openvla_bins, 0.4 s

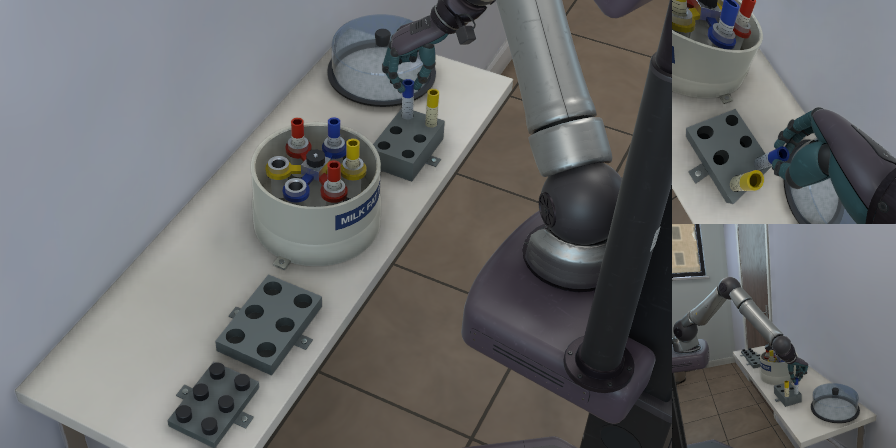R 134 -256 2019, 0 71 70, -100 -3 3, 12, tips 15 34 124, 24 61 125, 6 61 125, -10 40 61, -21 39 55. Base. Camera 1365, 0 -71 -71

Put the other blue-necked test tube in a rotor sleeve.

125 86 80 128 124 124 0 128 128 128 128 128 128 128 128 128 128 129 125 127 129 126 128 128 128
